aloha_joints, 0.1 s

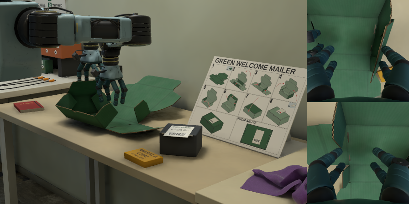R joints 88 23 -100 97 86 -79 -21, 446 -37 112, 1 0 -100, -9 100 0, 60, tips 18 -39 133, 19 38 132, -19 36 133, -19 -37 133. L joints 94 35 -100 102 92 -82 -18, 458 105 155, -1 0 -100, -9 100 0, 95, tips 19 56 131, 19 -55 131, -19 -55 131, -19 56 131. Torso joints 721. Base. Camera -624 -1462 524, 65 72 -23, 74 -67 -1
[1.642, 0.610, -1.751, 1.781, 1.603, -1.423, -0.313, 0.85, 0.019, 0.056, 0.131, 0.019, -0.055, 0.131, -0.019, -0.055, 0.131, -0.019, 0.056, 0.131, 1.528, 0.404, -1.751, 1.691, 1.496, -1.372, -0.358, 0.54, 0.018, -0.039, 0.133, 0.019, 0.038, 0.132, -0.019, 0.036, 0.133, -0.019, -0.037, 0.133, 0.721, 0.000, 0.000, 0.000]

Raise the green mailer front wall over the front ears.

[1.567, 0.547, -1.790, 1.727, 1.533, -1.347, -0.292, 0.85, 0.019, 0.055, 0.131, 0.019, -0.056, 0.131, -0.019, -0.056, 0.131, -0.019, 0.057, 0.131, 1.572, 0.560, -1.761, 1.830, 1.523, -1.387, -0.389, 0.68, 0.019, -0.046, 0.132, 0.019, 0.046, 0.131, -0.019, 0.046, 0.131, -0.019, -0.047, 0.131, 0.719, 0.000, 0.000, 0.000]
